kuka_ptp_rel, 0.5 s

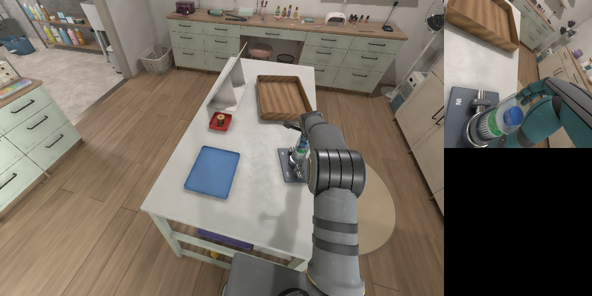R joints -12 48 -13 71 -15 33 43, 658 3 950, -3 1 -100, 89 -45 -3, 65, tips 13 1 105, 18 78 105, 4 79 105. Torso joints 584. Base. Head 16 48. Camera 16 181 1554, 64 18 -74, 27 -96 0

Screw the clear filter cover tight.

PTP_REL {A1 30.45, A2 18.89, A3 44.89, A4 -21.79, A5 5.00, A6 23.63, A7 -77.89}
GRIP(63.6)
SET_thumb({thumb_x 0.0, thumb_y 2.2, thumb_z 0.0})
SET_index({index_x 0.0, index_y -1.2, index_z 0.0})
SET_middle({middle_x 0.0, middle_y -1.2, middle_z 0.0})
